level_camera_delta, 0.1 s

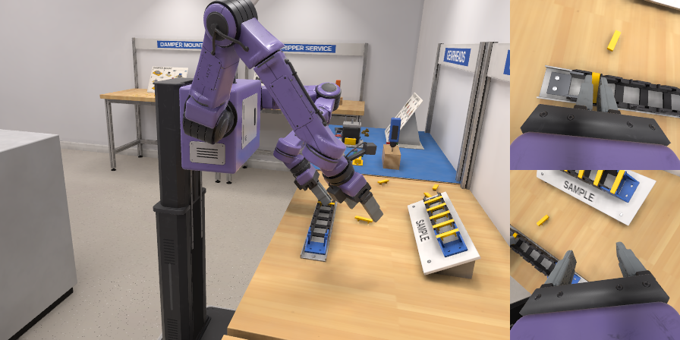R 273 376 907, 57 76 29, 45 0 -89, 75. L 246 489 1242, 64 75 -17, -25 0 -97, 14. Base. Camera 537, 1 30 95, 100 -2 0

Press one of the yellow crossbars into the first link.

R500500500 L500502500500500501486 B500500500
